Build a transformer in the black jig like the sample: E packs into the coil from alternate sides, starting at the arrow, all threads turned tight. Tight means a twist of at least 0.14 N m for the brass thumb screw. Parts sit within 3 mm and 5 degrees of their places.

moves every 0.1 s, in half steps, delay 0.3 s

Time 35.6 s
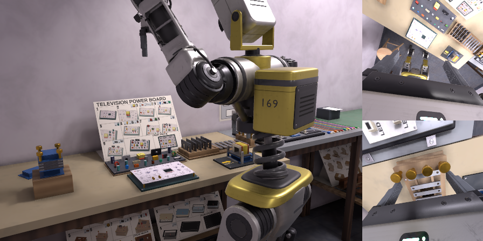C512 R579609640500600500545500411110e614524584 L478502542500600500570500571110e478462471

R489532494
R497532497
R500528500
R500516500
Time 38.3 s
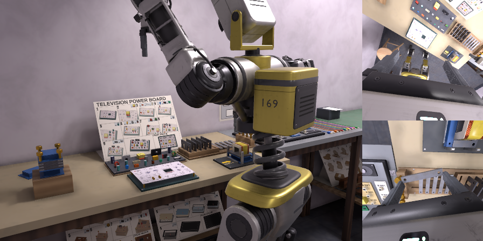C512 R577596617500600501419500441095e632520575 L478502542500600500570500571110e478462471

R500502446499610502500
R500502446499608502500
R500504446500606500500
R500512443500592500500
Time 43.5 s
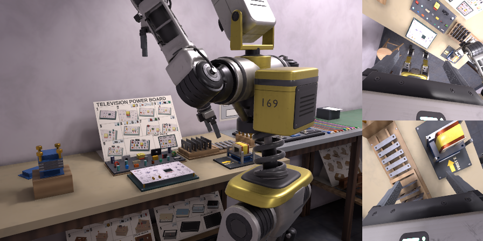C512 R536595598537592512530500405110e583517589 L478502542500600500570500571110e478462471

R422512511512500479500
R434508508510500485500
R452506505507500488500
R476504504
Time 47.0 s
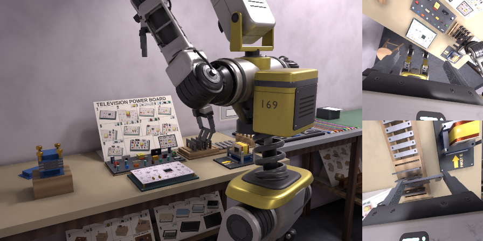C512 R536591599514599508546500411096e603516587 L478502542500600500570500571110e478463471

R613508484474502554500
R615506485473500555500
R618504485473500555500
R607510486477500551500
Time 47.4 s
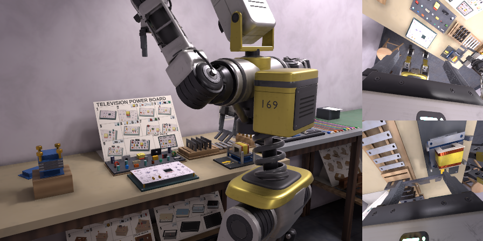C512 R556593596480597489546500411096e632520575 L478502542500600500570500571110e478463471

R589522485480498543500
R558538488485498531500
R526556493492498517500e479494532
R504562495498498506500e469490545
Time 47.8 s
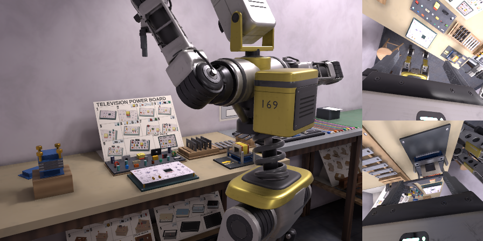C512 R581595593445579472545500411096e650522556 L478502542500600500570500571110e478463471

R495558496e467494548
R494540498
R497518497
hold
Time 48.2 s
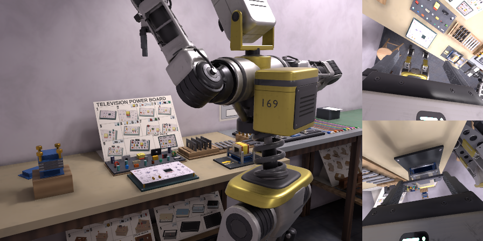C512 R588605592434567466546500411096e647522560 L478502542500600500570500571110e478462471

hold
hold
hold
R500498500499502502500
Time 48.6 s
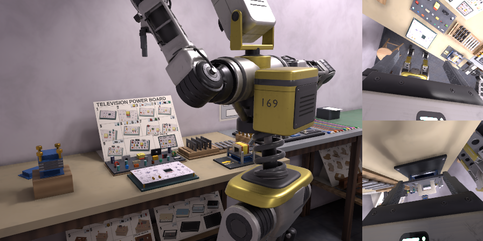C512 R588611591434567466546500411096e644522564 L478502542500600500570500571110e478462471

R497500497
R493502497499502502500
R489504494497500503500
R489502494
R489500494
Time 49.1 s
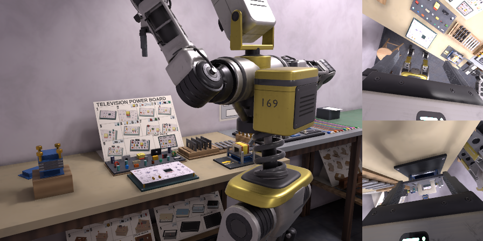C512 R588611591434567467545500411096e644522564 L478502542500600500570500571110e478462471

R488500496502502501500
R488500496
R489498494
R491498495
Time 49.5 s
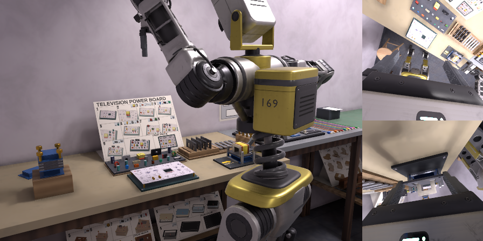C512 R585611590433566466545500411096e643522564 L478502542500600500570500571110e478462471

R489498494
R489500494
R489500494
R491500495
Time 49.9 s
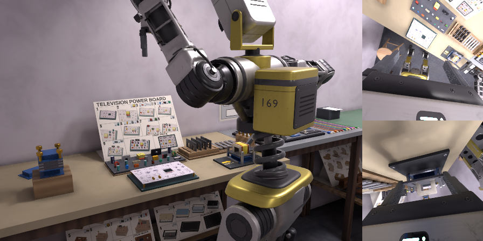C512 R583611589432566467544500410096e644522564 L478502542500600500570500571110e478462471

R488498496
R488498496e495496509
R489498494
R491500495
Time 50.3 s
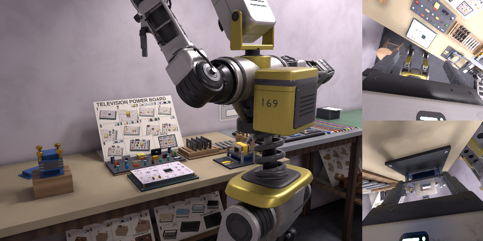C512 R581612588432566467544500410096e643522564 L478502542500600500570500571110e478462471

R490500497
R491498495
R493498497
R498498499
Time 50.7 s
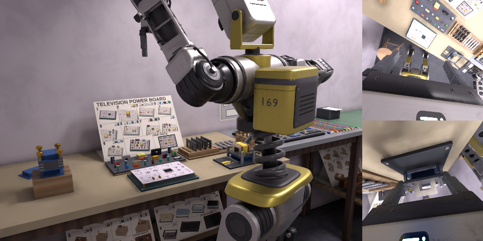C512 R579612586432566467544500410096e643521565 L478502542500600500570500571110e477461471

hold
hold
R500500500500500500514
hold
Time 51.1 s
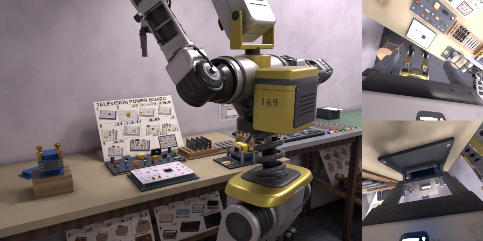C512 R577611586432566467544500410096e643521565 L478502542500600500570500571110e477461471

hold
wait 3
R502500501500500497500
R504502501504500488500
R506504502510498475500
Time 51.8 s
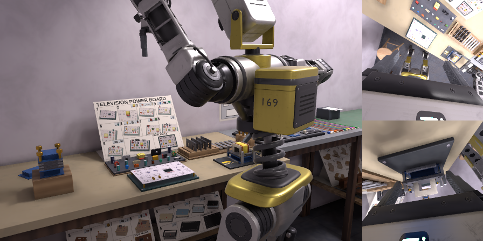C512 R577611586433566467544500410110e643521565 L478502542500600500570500571110e478461471

R510506503519498461500
R513506506523500452500
R515504507524500448500
R517504508524500448500
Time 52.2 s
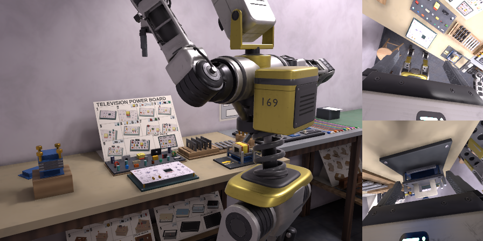C512 R578612586439573469545499411110e644521564 L478502542500600500570500571110e478461471

R518504509524500448500
R517502511525500450500
R514500508521500458500
R509500508515500471500
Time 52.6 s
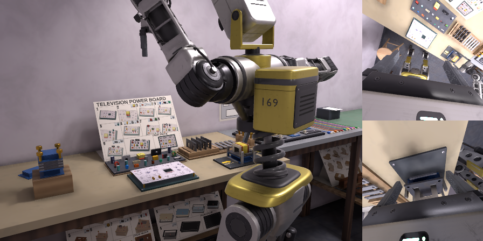C512 R581613587469594484545499411110e645518563 L478502542500600500570500571110e478461471

R505506504507500485500
R502508501502500494460
R500506500
hold
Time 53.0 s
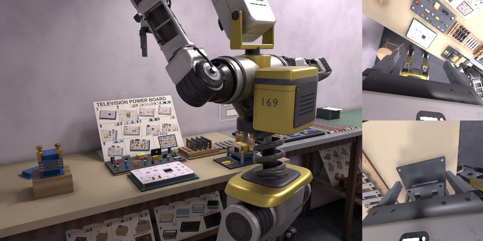C512 R583613589498600499545500411110e641519567 L478502542500600500570500571110e478461471

hold
R498500499
R488500493
R479500488
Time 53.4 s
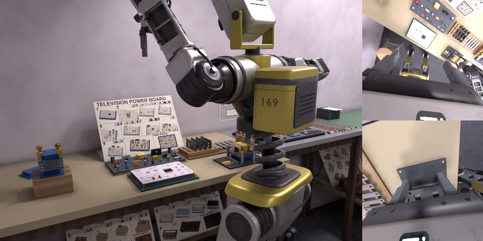C512 R584614589500600500545500411070e640520568 L478502542500600500570500571110e478461471

R476500488
R479500491
R485500493
R488500496
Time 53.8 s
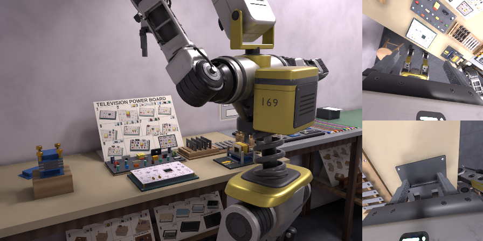C512 R581614588500600500545500411070e639520569 L478502542500600500570500571110e478461471

hold
hold
R500496500
R503474503
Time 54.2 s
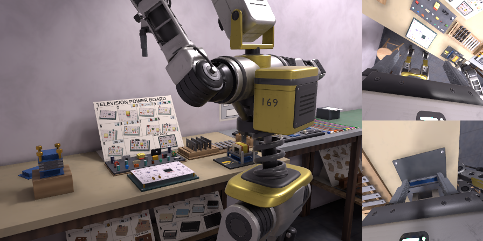C512 R578614586500600500545500411070e637521571 L478502542500600500570500571110e478461471

R508446509500504500500
R512426520500520500500
R511424534500542500500
R504454547500570500500
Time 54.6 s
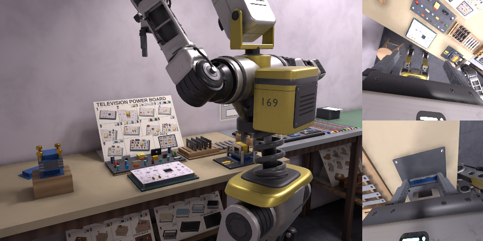C512 R578612586500600500545500411070e638521570 L478502542500600500570500571110e477461471

R497492554500594500500
R492512558500604500500
R490516556500606500540
R493516556500608500500
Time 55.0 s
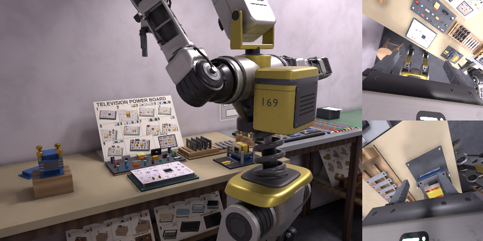C512 R580598593500600500517500402070e642519566 L478502542500600500570500571110e478461471

R493514556500608500500
R492514558500608500500
R490514556500606500500
R493514556501606498500e467508525
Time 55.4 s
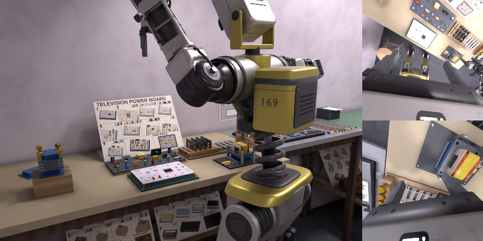C512 R578601605500600500443500418106e636521571 L478502542500600500570500571110e478461471

R493514556501606498500e466502524
R492514558503608500500
R490514556502608501500
R492514555500606500500
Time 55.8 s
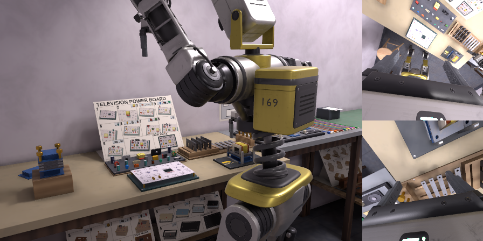C512 R576604617500600499402500482110e629523577 L478502542500600500570500571110e478461471

R492514555500602500500
R494512546501586498500
R495508535501566498500
R498504519500538500500
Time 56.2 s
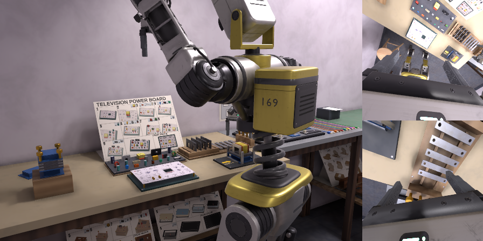C512 R574607629500600500418500557110e620525581 L478502542500600500570500571110e478461471

hold
hold
hold
R500518500
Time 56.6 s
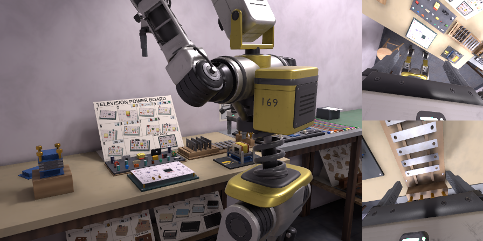C512 R572609637500600500455500589110e613527584 L478502542500600500570500571110e478461471

R500534500
R500542500501498498500
R500538500
R501524498
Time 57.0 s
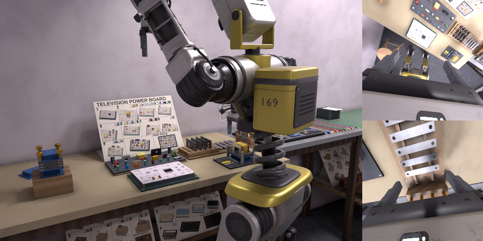C512 R572610637500600500455500589110e613528584 L478502542500600500570500571110e477461471

hold
R500500500
R498500499502500501476
hold
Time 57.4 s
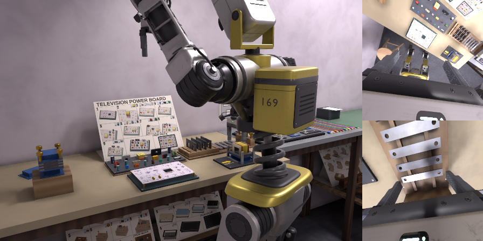C512 R572618636501600500454500589110e611531584 L478502542500600500570500571110e478461471

R500500500
hold
hold
hold
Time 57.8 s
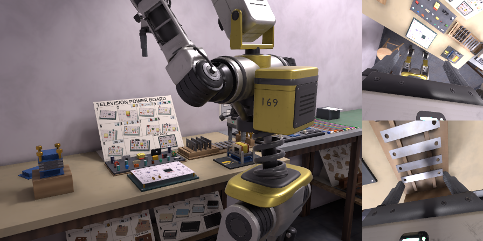C512 R572618636500600501454499589095e611531584 L478502542500600500570500571110e478461471

R502472501
R500438500500498500500
R497406495499488502500
R491396482497472500500
R483422461498440499500e533468488
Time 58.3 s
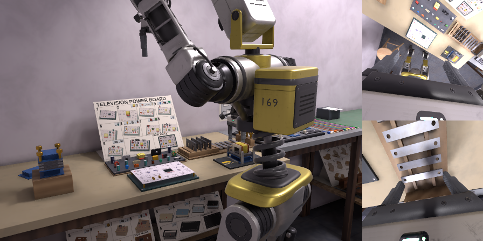C512 R572614637500600501454499589095e612530584 L478502542500600500570500571110e478461471

R475464441498410499500e527478489
R473492432500394500500
R471500431500392500500
R471500431500392500500
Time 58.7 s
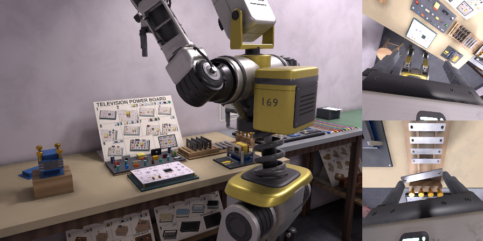C512 R570596631500600500429500570095e619523582 L478502542500600500570500571110e478461471

R470500432497392500500
R472500433497392500500
R473502432500392500500
R473502432500392500500
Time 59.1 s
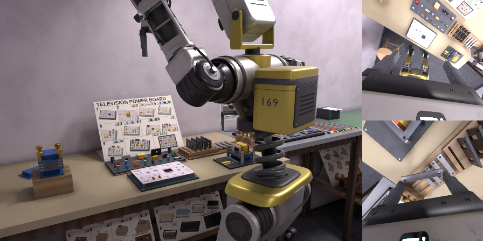C512 R564596614500600500401500488095e624522580 L478502542500600500570500571110e477461471

R472500433500392500500
R470500432500392500500e493496505
R471500431498392499500e489496507
R472500433498392499500e485500509
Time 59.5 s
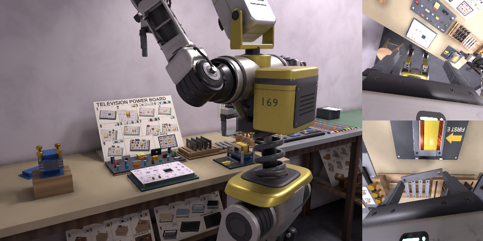C512 R559596601500600500431500427095e625522579 L478502542500600500570500571110e477461471

R474504433497394500500e485502509
R486514435499410502500
R499524440500430500500
R514532454500460500500
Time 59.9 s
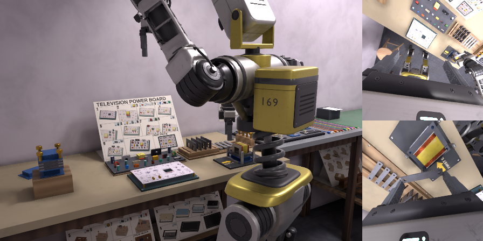C512 R553597585500600500514500401095e622522581 L478502542500600500570500571110e477461471

R521534471
R517522485
hold
R502500501500500500500
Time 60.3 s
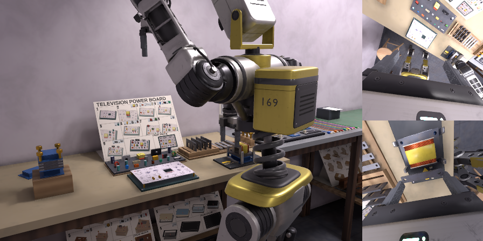C512 R554602576500600500546500411095e622523581 L478502542500600500570500571110e477461471

hold
hold
R502510501
R502520501
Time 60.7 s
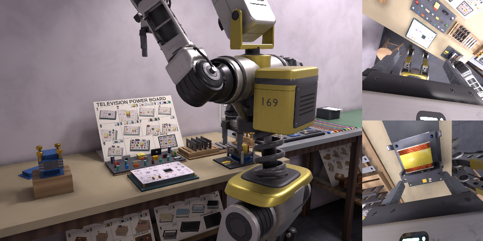C512 R556604575500600500545500411095e623524580 L478502542500600500570500571110e477461471

R502528501
R502528501
R500528500
R500524500
